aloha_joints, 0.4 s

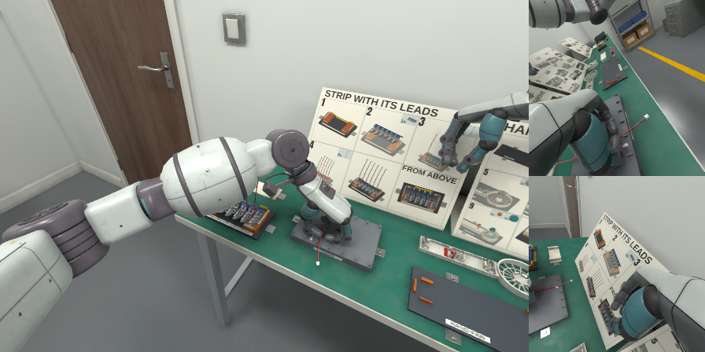R joints 91 60 -40 93 84 -84 13, 764 -381 197, -24 20 -95, 94 31 -17, 15, tips 21 40 153, 30 75 154, 6 75 154. L joints 94 25 -68 96 91 -74 -44, 661 -96 19, 0 0 -100, 27 96 0, 0, tips 24 -45 133, 27 -71 135, 9 -54 93. Torso joints 364. Base. Camera 242 8 527, 79 8 -61, 10 -100 0
[1.643, 0.436, -1.178, 1.667, 1.580, -1.288, -0.768, 0.00, 0.024, -0.045, 0.133, 0.027, -0.071, 0.135, 0.009, -0.054, 0.093, 1.597, 1.039, -0.694, 1.624, 1.474, -1.468, 0.228, 0.12, 0.021, 0.040, 0.153, 0.030, 0.075, 0.154, 0.006, 0.075, 0.154, 0.364, 0.000, 0.000, 0.000]

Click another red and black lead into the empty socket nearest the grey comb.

[1.639, 0.436, -1.180, 1.665, 1.579, -1.286, -0.772, 0.00, 0.024, -0.051, 0.133, 0.028, -0.065, 0.136, 0.009, -0.054, 0.092, 1.598, 1.038, -0.695, 1.622, 1.473, -1.469, 0.227, 0.12, 0.022, 0.040, 0.153, 0.030, 0.076, 0.155, 0.006, 0.075, 0.155, 0.364, 0.000, 0.000, 0.000]
